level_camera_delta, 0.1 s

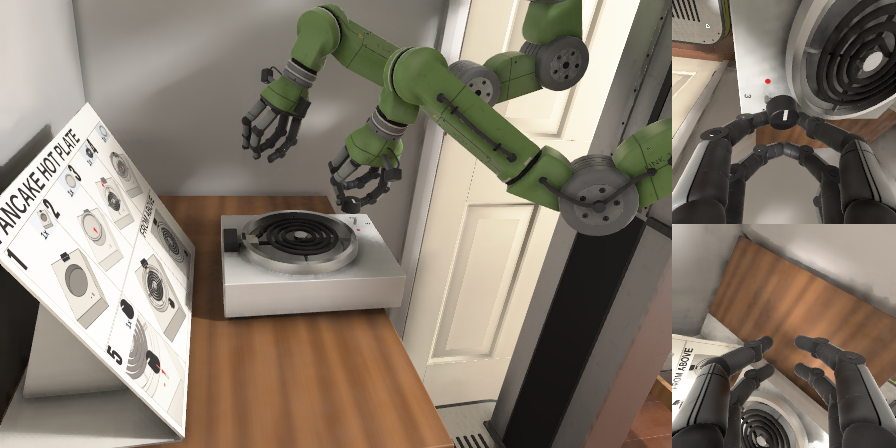R -119 306 915, -41 91 -6, 63 33 70, 22, tips 19 -19 147, 18 20 146, -18 19 147, -18 -19 146. L 56 338 812, -29 91 31, -91 -17 -37, 24, tips 19 19 146, 18 -21 146, -18 -5 140, -18 5 140. Base. Camera 1315, 4 44 89, 100 -10 0

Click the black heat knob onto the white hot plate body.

R500500500500500500501i500501500m500501500r500500500 L508509514501506499485t499473488i501540479m500520489r500480489 B500500500
